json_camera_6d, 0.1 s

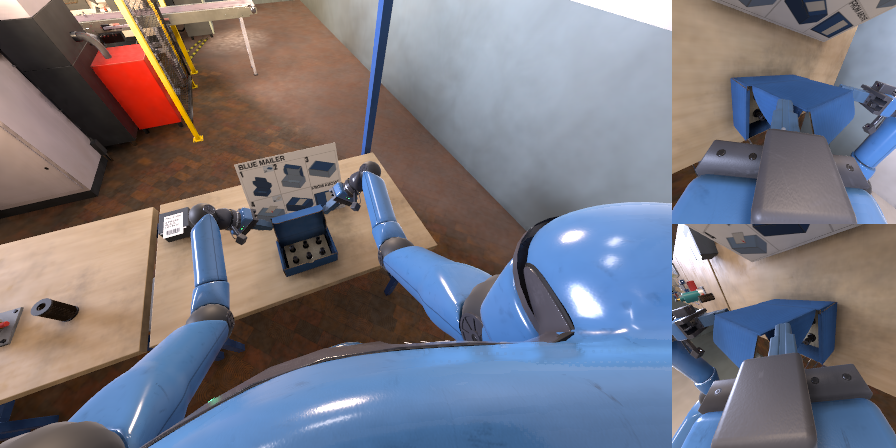R -38 -56 889, -68 53 50, 67 18 72, 0. L -249 7 847, 63 14 76, 67 -59 -45, 0. Base. Head -17 56. Camera 881, 0 -56 -83
{"right": {"position": [-0.038, -0.056, 0.889], "rotation": [-0.293, -0.828, 0.479, 0.670, 0.180, 0.720], "gripper": 0.000}, "left": {"position": [-0.249, 0.007, 0.847], "rotation": [-0.383, -0.798, 0.465, 0.674, -0.586, -0.450], "gripper": 0.000}, "base": [0.000, 0.000, 0.000], "head": [-0.299, 0.978]}

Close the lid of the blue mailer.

{"right": {"position": [-0.033, -0.040, 0.880], "rotation": [-0.287, -0.882, 0.374, 0.634, 0.118, 0.764], "gripper": 0.000}, "left": {"position": [-0.241, 0.022, 0.839], "rotation": [-0.378, -0.855, 0.355, 0.699, -0.515, -0.495], "gripper": 0.000}, "base": [0.000, 0.000, 0.000], "head": [-0.296, 0.978]}
